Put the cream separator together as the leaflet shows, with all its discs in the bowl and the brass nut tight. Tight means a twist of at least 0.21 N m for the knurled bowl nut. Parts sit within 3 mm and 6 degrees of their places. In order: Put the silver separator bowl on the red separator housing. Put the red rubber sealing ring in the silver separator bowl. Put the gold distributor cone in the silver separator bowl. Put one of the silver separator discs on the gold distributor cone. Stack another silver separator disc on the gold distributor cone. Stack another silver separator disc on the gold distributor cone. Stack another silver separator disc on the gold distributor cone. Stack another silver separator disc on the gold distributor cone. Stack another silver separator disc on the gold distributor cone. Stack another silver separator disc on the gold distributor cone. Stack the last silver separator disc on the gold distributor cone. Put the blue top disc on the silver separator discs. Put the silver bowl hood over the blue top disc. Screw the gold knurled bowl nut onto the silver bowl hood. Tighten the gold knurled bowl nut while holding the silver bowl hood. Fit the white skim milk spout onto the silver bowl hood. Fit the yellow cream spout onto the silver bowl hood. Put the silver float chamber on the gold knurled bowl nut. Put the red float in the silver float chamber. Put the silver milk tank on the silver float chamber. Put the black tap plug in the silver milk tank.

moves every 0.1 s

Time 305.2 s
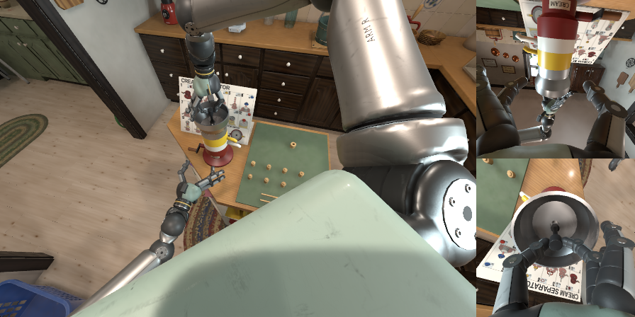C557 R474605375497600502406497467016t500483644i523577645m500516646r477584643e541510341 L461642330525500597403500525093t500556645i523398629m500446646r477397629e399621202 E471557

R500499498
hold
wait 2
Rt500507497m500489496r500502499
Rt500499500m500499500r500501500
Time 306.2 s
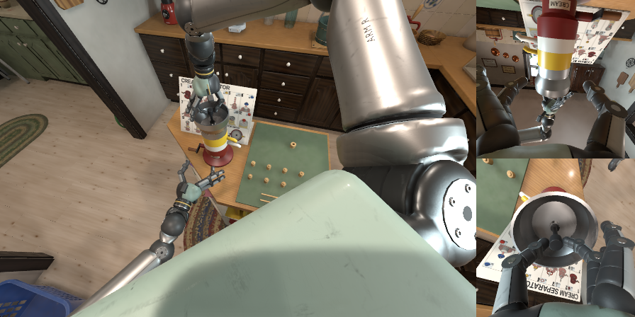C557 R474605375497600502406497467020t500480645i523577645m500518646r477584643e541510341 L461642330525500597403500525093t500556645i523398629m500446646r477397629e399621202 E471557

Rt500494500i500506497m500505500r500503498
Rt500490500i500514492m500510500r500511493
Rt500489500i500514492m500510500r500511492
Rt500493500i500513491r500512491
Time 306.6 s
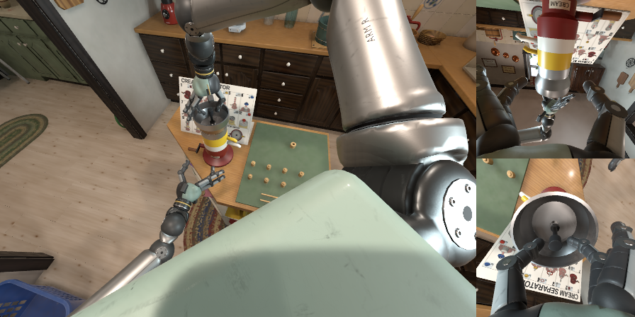C557 R474605375497600502406497467039t500471645i523591638m500528646r477594637e541510341 L461642330525500597403500525093t500556645i523398629m500446646r477397629e399621202 E471557

Rt500496500i500511493r500508493
Ri500510493r500508493
Rr500506494
Rr500503498
hold
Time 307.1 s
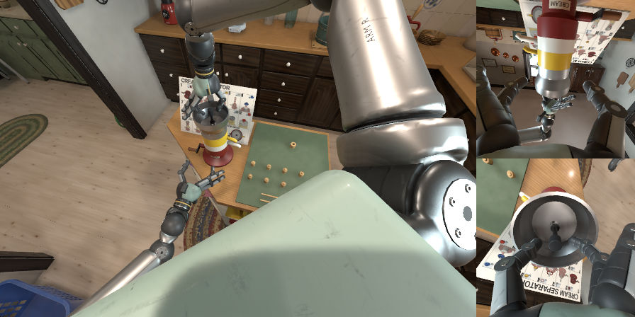C557 R474605375497600502406497467043t500469645i523602630m500530646r477599633e541510341 L461642330525500597403500525093t500556645i523398629m500446646r477397629e399621202 E471557

Ri500501499r500504496
hold
R501498499
R501493499
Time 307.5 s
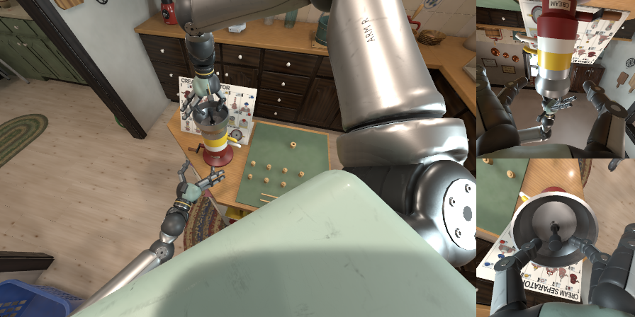C557 R474605375497600502406497467043t500469645i523602629m500530646r477602629e541510341 L461642330525500597403500525093t500556645i523398629m500446646r477397629e399621202 E471557

R500484499500500499500
R501473497
R504462493499500498500
R509458487498500497500
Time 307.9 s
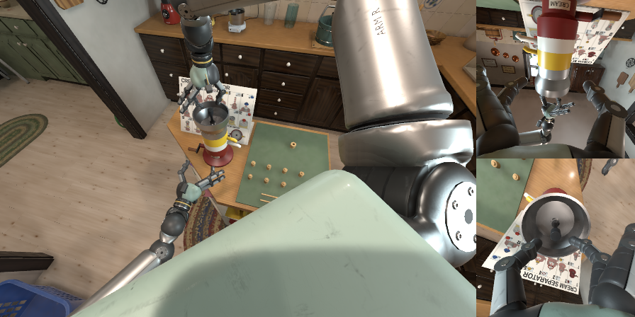C557 R475594373498600501406499467043t500469645i523602629m500530646r477602629e541505338 L461642330525500597403500525093t500556645i523398629m500446646r477397629e399621202 E471557

R513460480e509476487
R515467478
R514477482
R509487488e506490492
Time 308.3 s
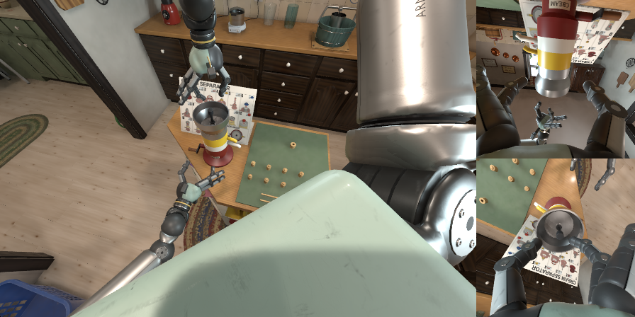C557 R480580366500600500406500467043t500469645i523602629m500530646r477602629e547497334 L461642330525500597403500525093t500556645i523398629m500446646r477397629e399621203 E471557

R504495495
hold
hold
hold
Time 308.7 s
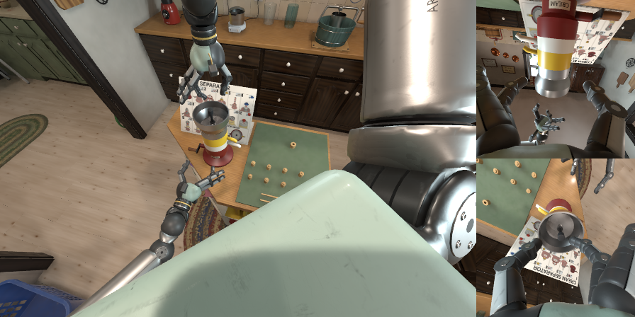C557 R481579364500600500406500467043t500469645i523602629m500530646r477602629e548495332 L461642330525500597403500525093t500556645i523398629m500446646r477397629e399621202 E471557

hold
hold
hold
hold
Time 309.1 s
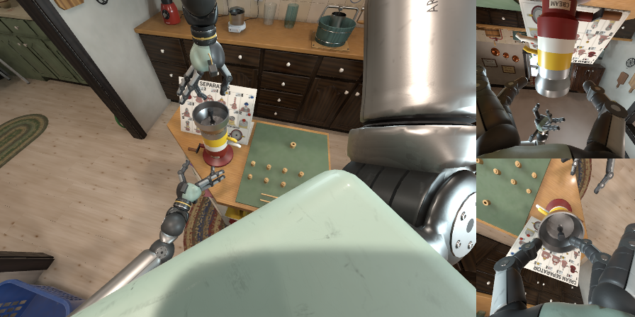C557 R481579364500600500406500467043t500469645i523602629m500530646r477602629e548495332 L461642330525500597403500525093t500556645i523398629m500446646r477397629e399621202 E471557

hold
hold
hold
hold
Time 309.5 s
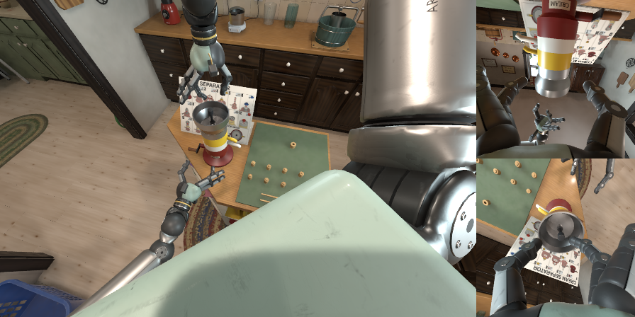C557 R481579364500600500406500467043t500469645i523602629m500530646r477602629e548495332 L461642330525500597403500525093t500556645i523398629m500446646r477397629e399621202 E471557

hold
hold
hold
hold
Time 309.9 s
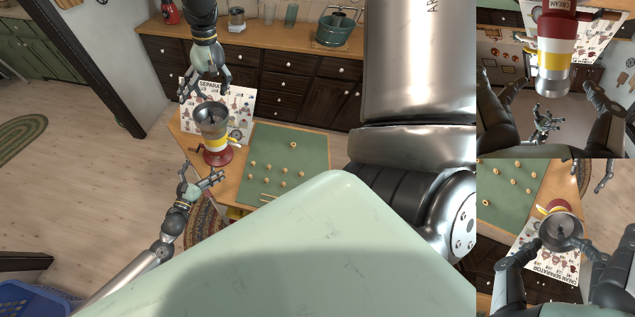C557 R481579364500600500406500467043t500469645i523602629m500530646r477602629e548495332 L461642330525500597403500525093t500556645i523398629m500446646r477397629e399621202 E471557

done
